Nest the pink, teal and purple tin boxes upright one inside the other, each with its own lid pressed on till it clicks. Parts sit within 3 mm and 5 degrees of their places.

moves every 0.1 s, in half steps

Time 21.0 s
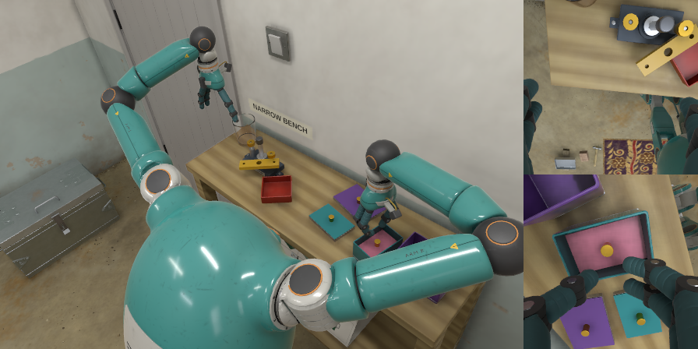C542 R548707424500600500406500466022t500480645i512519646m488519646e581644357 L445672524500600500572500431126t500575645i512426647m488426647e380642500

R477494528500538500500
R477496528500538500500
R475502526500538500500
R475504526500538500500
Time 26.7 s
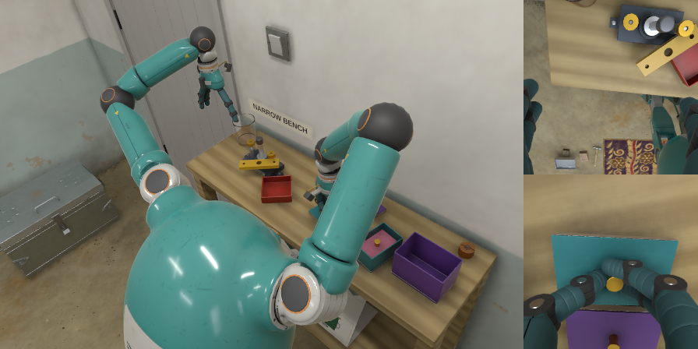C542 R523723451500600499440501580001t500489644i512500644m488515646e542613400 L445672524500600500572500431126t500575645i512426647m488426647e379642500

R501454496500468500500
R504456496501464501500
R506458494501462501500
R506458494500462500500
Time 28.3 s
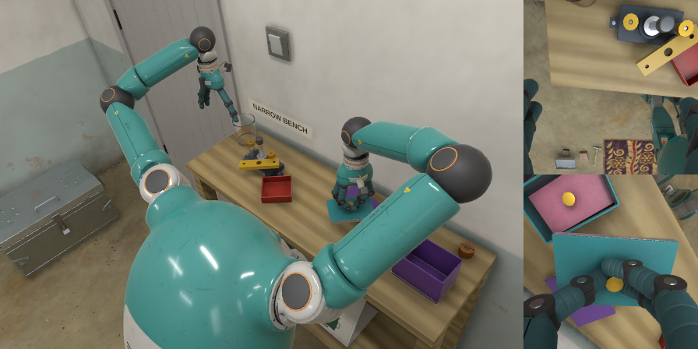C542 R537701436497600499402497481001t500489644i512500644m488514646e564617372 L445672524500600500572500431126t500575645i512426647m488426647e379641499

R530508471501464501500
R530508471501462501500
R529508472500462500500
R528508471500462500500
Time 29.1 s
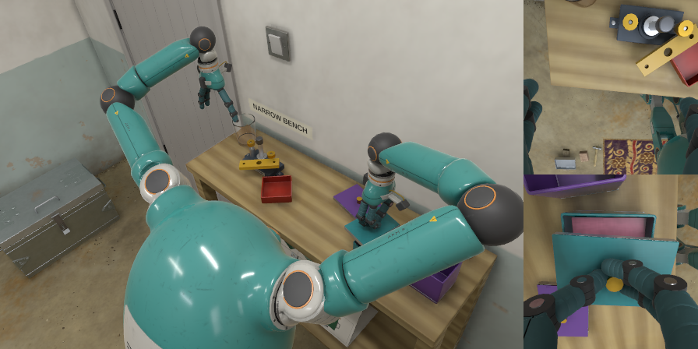C542 R549705424497600498421496439001t500489644i512500644m488514646e572625357 L445672524500600500572500431126t500575645i512426647m488426647e379642499

hold
hold
hold
R508510494499498499500
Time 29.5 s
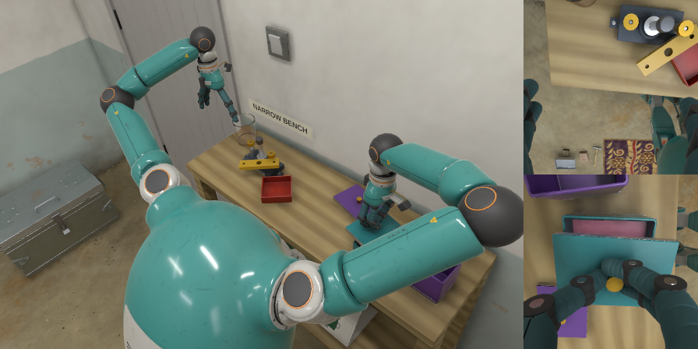C542 R549705424497600498421497438001t500489644i512500644m488514646e572625356 L445672524500600500572500431126t500575645i512426647m488426647e379641499

R515520487500496497500
R514524485
R508522488
R506520494
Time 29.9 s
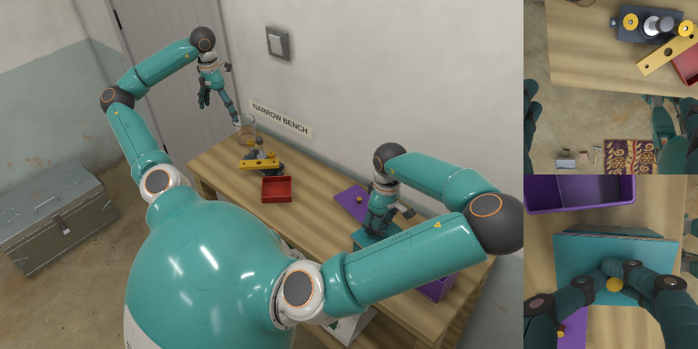C542 R551710421498600498422497437001t500489644i512500644m488514646e574628354 L445672524500600500572500431126t500575645i512426647m488426647e379641499

R501518499
R500514500
R500514500
R500514500
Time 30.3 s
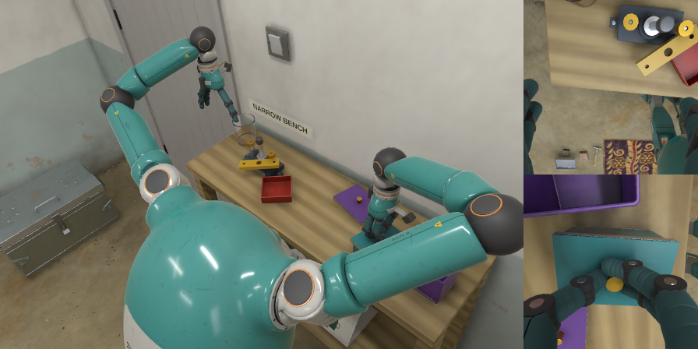C542 R552713421498600498422497437001t500489644i512500644m488514646e574629355 L445672524500600500572500431126t500575645i512426647m488426647e379641499

R500516500t500504499m500491497
R500518500
R500522500
R500524500i500498500
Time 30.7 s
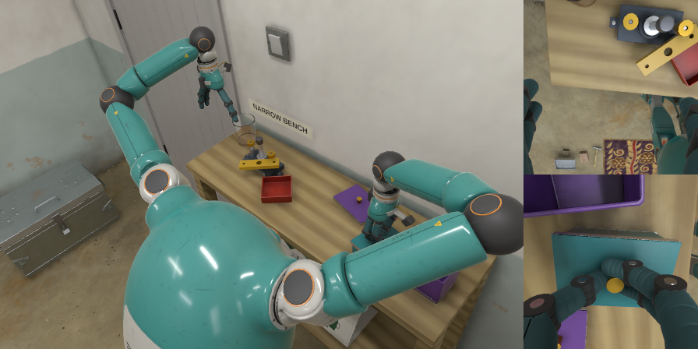C542 R552715421499600499422498437000t500490644i512500644m488514646e575630356 L445672524500600500572500431126t500575645i512426647m488426647e379641499

R500530500499500499500t500505498m500494498
R500532500m500494499
R500532497
hold
R501532499497500503500
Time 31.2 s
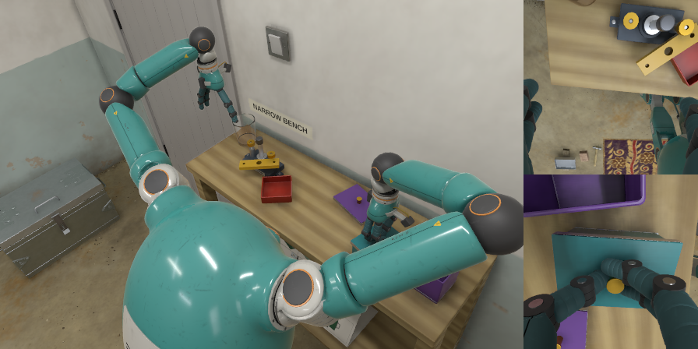C542 R552716421500600499422499437000t500490643i512500644m488514645e575630356 L445673524500600500572500431126t500575645i512426647m488426647e379641499

hold
hold
R500512497
R500494497e494492500
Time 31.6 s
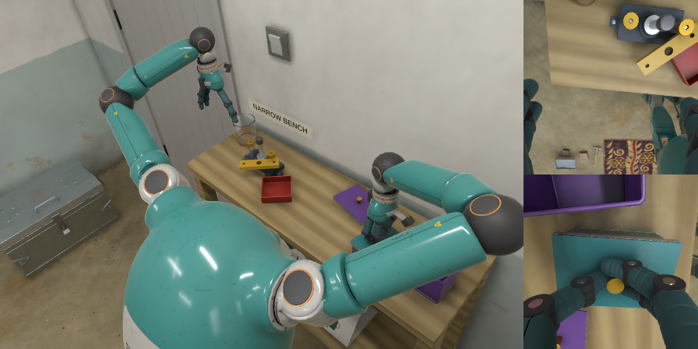C542 R552716421499600499422498437000t500490643i512500645m488514645e575630356 L445673524500600500572500431126t500575645i512426647m488426647e379642500

R500474500
R500450500
R499422499t500506498m500493498
R499406499i500498499
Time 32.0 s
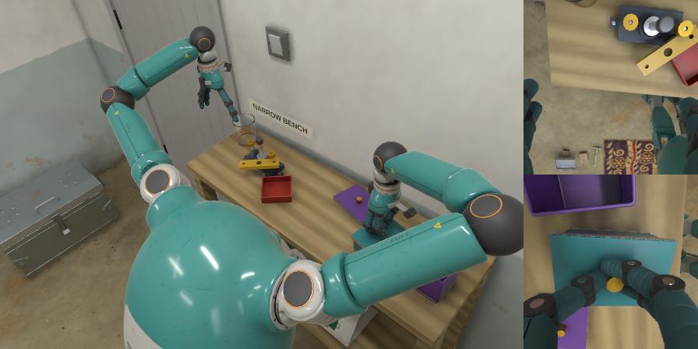C542 R552706421499600498422498437000t500490644i512500645m488514647e573627353 L445672524501600501572500431126t500575645i512426647m488426647e379642500

R500410500500510500500
R500424500500522500500
R500440500500532500500
R500448500500536500500
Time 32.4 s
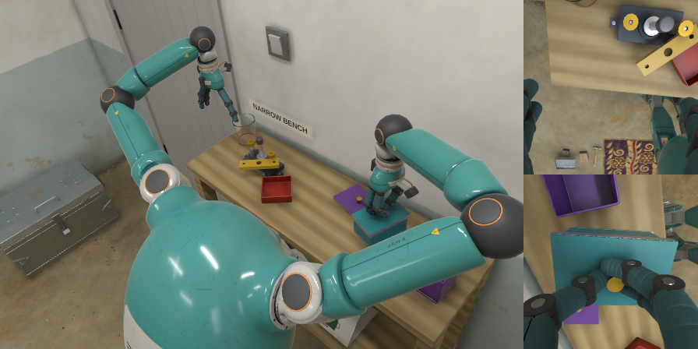C542 R552689421499600499414498448000t500490644i512500645m488514647e570623349 L445672524500600500572500431126t500575645i512426647m488426647e379642499

R501452499499538501500e494492494
R503454497499538501500e500500494
R511458491500536500500e503506489
R522462485500536500500e502506480
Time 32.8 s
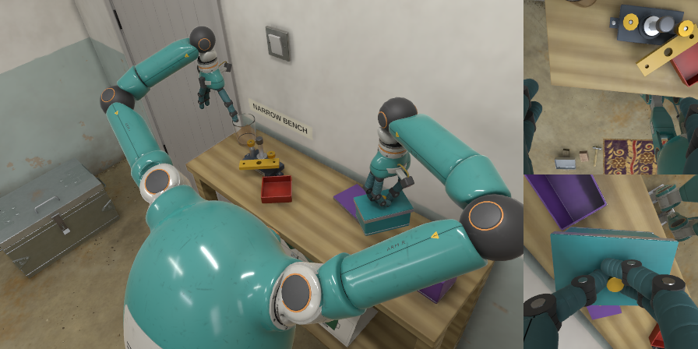C542 R553679420498600499403498474000t500490644i512500645m488514647e570622347 L445672524500600500572500431126t500575645i512426647m488426647e379642500

R529472478500538500500e505512474
R533482474500538500500m500492497e508518471
R537492472500536500500
R539494471500538500500
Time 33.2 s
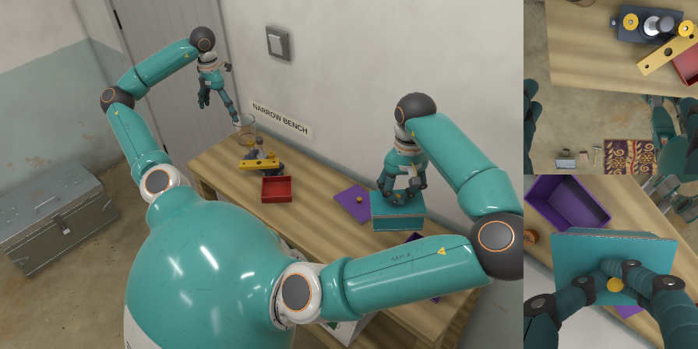C542 R560675415498600500400498502000t500490644i512500645m488514647e571625341 L445672524500600500572500431126t500575645i512426647m488426647e379642500

R539498471499538499500
R539502471499536499500
R537506472500536500500
R536510471500538500500
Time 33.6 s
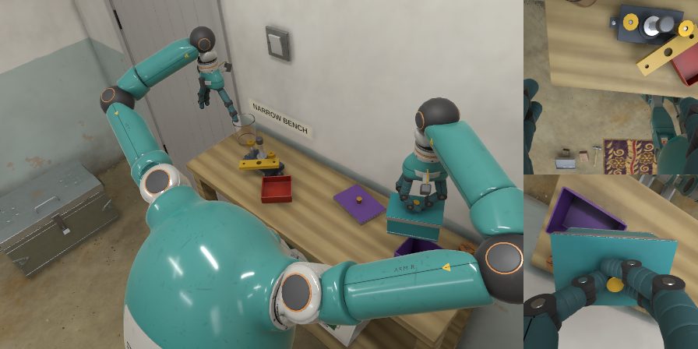C542 R568675409499600500404498529000t500490644i512499645m488514647e571629334 L445672524500600500572500431126t500575645i512426647m488426647e379642499

R535518472500538500500
R532524475500536500500
R528530479500536500500
R525534482501536499500
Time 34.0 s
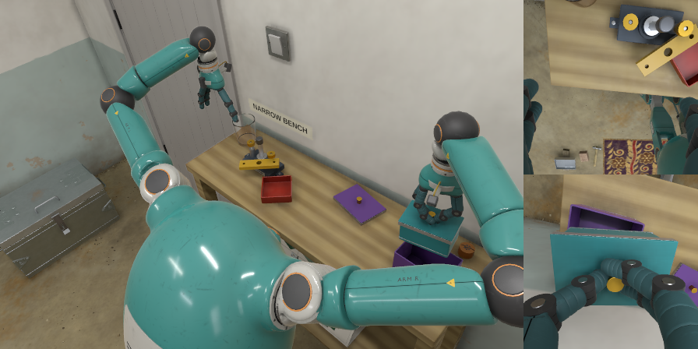C542 R575680403499600501416498554000t500490644i512500645m488514647e572633328 L445672524500600500572500431126t500575645i512426647m488426647e379642499

R518538487500528500500
R512534490500518500500
R507520496
R501506499
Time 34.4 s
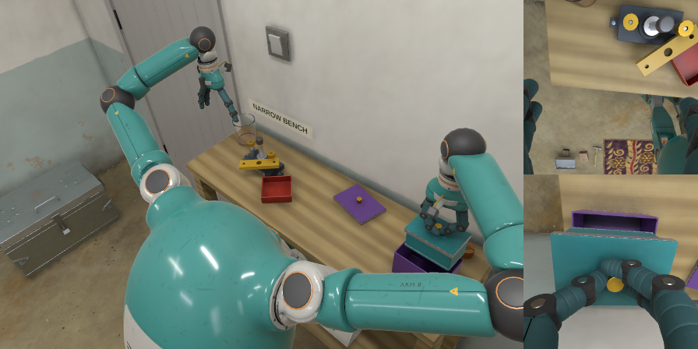C542 R578687401499600501425499566000t500490644i512499645m488514647e572636325 L445672524500600500572500431126t500575645i512426647m488426647e379642500

R499500501500500500500
hold
hold
hold
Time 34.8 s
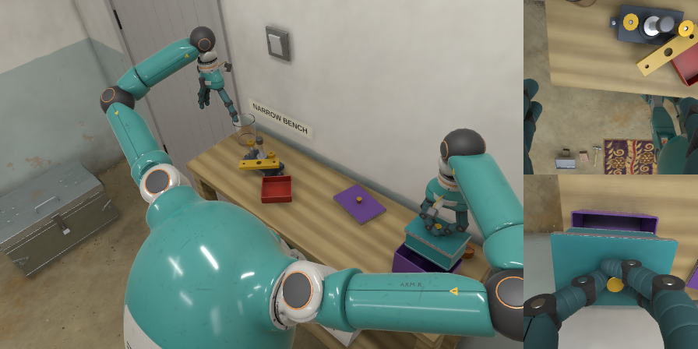C542 R578687401499600501425499566000t500490644i512499645m488514647e572636326 L445672524500600500572500431126t500575645i512426647m488426647e379642500

R493508496503500503500
R488518492506498506500
R490524493506498506500
R494524494
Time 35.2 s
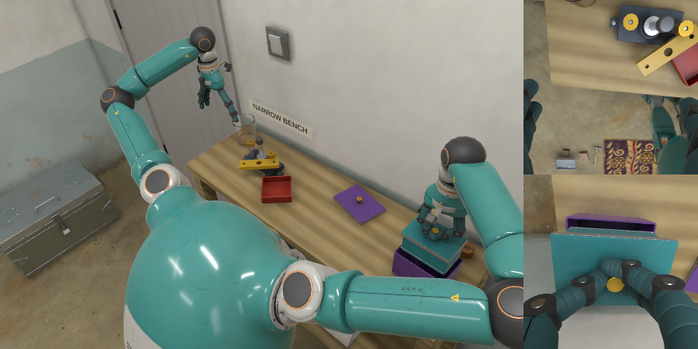C542 R576690400496600504425494565000t500490644i512499645m488514647e572638323 L445672524500600500572500431126t500575645i512426647m488426647e379642500

R497530497500500503500
R500534500
R500538500
R500538500
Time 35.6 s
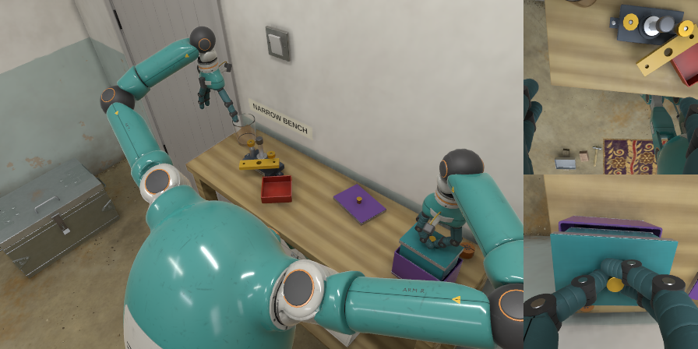C542 R575698400495600504425493565000t500490644i512499645m488514647e572640322 L445672524500600500572500431126t500575645i512426647m488426647e379642500

R500538500
R500536500e500500500
R500536500
R501536501
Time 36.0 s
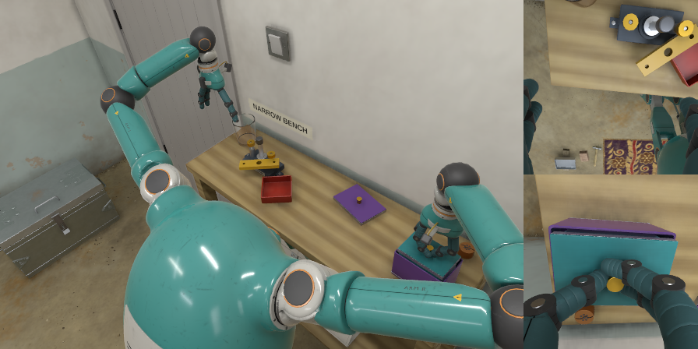C542 R575706400495600504425493565000t500490644i512499645m488514647e572640322 L445672524500600500572500431126t500575645i512426647m488426647e380642500

R500536500
R500530500
R500522500
R499516499
